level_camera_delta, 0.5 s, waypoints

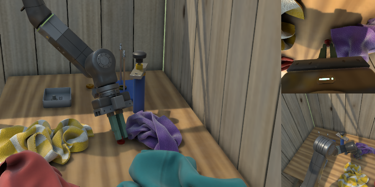R -49 548 1053, 29 88 -37, 78 0 62, 11. Base. Camera 575, 1 37 93, 100 -2 0

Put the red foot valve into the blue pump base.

R470461523499492504497 B500500500
